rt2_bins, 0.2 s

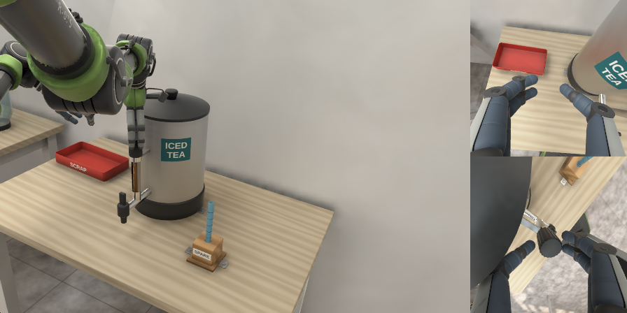R 482 299 276, -8 -20 -98, -39 -90 22, 41, tips 0 -30 146, 12 29 147, -12 29 147. L 423 508 269, 54 27 -80, 44 -90 0, 34, tips 0 26 145, 12 -25 147, -12 -25 147. Base. Camera 60 -545 724, 60 65 -46, 76 -64 10

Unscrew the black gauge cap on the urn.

0 128 128 127 128 128 127 169 128 128 128 128 128 128 128 128 128 128 128 128 128 128 128 185 128 128 128 128 128 128 128 128 128 128 128 128
